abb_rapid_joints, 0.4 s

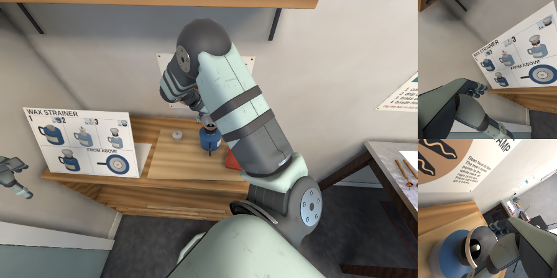R joints 133 4 -2 96 50 -45 84, 447 -385 174, -1 1 -100, -53 -85 0, 81, tips 12 -15 101, 17 91 103, 4 94 103, -10 95 100. L joints 136 37 64 107 68 0 -21, 533 175 298, 0 0 -100, -100 0 0, 81, tips 13 10 103, 18 -89 104, 3 -89 105, -11 -90 102. Torso joints 795. Base. Head -44 52. Camera 109 -51 661, 44 -42 -79, -69 -72 0
T_ROB_R: MoveAbsJ [133.5,3.8,-2.0,96.0,50.0,-45.0,83.9], vmax, fine, tool0;
T_ROB_R: g_MoveTo 80.6;
T_ROB_R: Set_thumb [12.4,-15.1,100.8];
T_ROB_R: Set_index [17.3,91.2,103.3];
T_ROB_R: Set_middle [3.8,94.4,102.6];
T_ROB_R: Set_ring [-10.2,95.0,100.0];
T_ROB_L: MoveAbsJ [135.6,36.5,63.7,106.9,67.8,-0.5,-21.1], vmax, fine, tool0;
T_ROB_L: g_MoveTo 80.6;
T_ROB_L: Set_thumb [12.6,10.3,103.3];
T_ROB_L: Set_index [17.7,-89.0,104.3];
T_ROB_L: Set_middle [3.4,-89.5,105.3];
T_ROB_L: Set_ring [-10.6,-90.1,102.1];
Set_torso [794.9];
Set_base [0.0,0.0,0.0];
Set_head [-43.9,52.4];

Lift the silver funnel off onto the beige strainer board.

T_ROB_R: MoveAbsJ [122.3,6.7,-5.9,73.8,61.1,-74.7,98.1], vmax, fine, tool0;
T_ROB_R: Set_thumb [12.4,-11.0,102.3];
T_ROB_R: Set_index [17.9,88.6,104.5];
T_ROB_R: Set_middle [3.4,89.5,104.5];
T_ROB_R: Set_ring [-10.2,88.3,101.9];
T_ROB_L: MoveAbsJ [135.6,36.6,63.7,107.0,67.8,-0.5,-21.1], vmax, fine, tool0;
Set_base [0.0,0.1,0.0];
